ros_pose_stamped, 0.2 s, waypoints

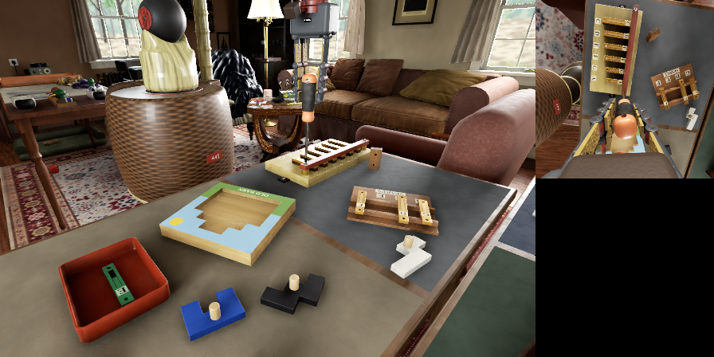R 487 65 233, 0 1 -100, 100 2 0, 34. Camera 850 -544 348, -57 70 -43, 78 63 -1
pose: {position: {x: 0.4875, y: 0.0651, z: 0.2327}, orientation: {x: -0.701, y: -0.713, z: -0.003, w: 0.001}}
gripper: {position: 0.0340}

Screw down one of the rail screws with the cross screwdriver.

pose: {position: {x: 0.4884, y: 0.0622, z: 0.2281}, orientation: {x: -0.866, y: -0.500, z: -0.006, w: 0.003}}
gripper: {position: 0.0252}
